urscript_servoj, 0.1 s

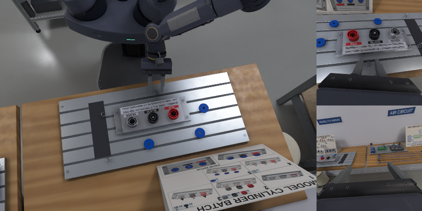R joints 91 1 -4 108 63 97 47, 237 -497 274, 91 30 -30, 31 -95 -2, 110. L joints 39 43 50 143 49 -63 117, 408 193 38, 64 7 -77, 11 -99 0, 33. Torso joints 535. Base. Camera 759 202 876, -32 1 -95, -10 99 4
servoj([1.5905, 0.0141, -0.0686, 1.8823, 1.1070, 1.6965, 0.8147]) # right
rq_move(0) # right
servoj([0.6740, 0.7577, 0.8747, 2.5000, 0.8557, -1.0935, 2.0448]) # left
rq_move(178) # left
set_torso([0.535])
set_base([0.000, 0.000, 0.0000])

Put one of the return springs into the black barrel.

servoj([0.6711, 0.8048, 0.8410, 2.4940, 0.8027, -1.1178, 2.0603]) # left
